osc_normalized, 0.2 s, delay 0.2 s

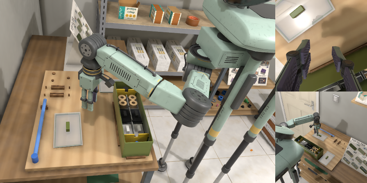R 690 97 161, 0 -1 -100, -52 -85 1, 40. Base. Camera 730 754 779, -24 -74 -63, -97 18 16

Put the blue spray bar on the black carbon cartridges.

[0.147, 0.080, -0.029, 0.000, -0.002, -0.216, 0.34, 0.000, 0.000, 0.000]
